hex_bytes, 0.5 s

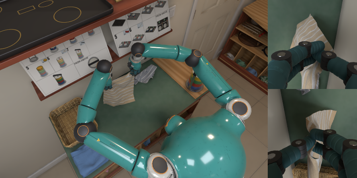R -30 835 696, -15 97 21, 56 25 -79, 0, tips 0 -5 144, 12 5 145, -12 4 147. L -190 834 586, -15 96 22, -57 -26 78, 0, tips 0 8 142, 12 9 142, -12 -1 145. Base. Camera 1148, -2 83 56, 100 3 0

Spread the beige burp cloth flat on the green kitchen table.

800800800800800800FFF800800800800800800800800800800800800800800800FF6800800800800800800800800800800800800
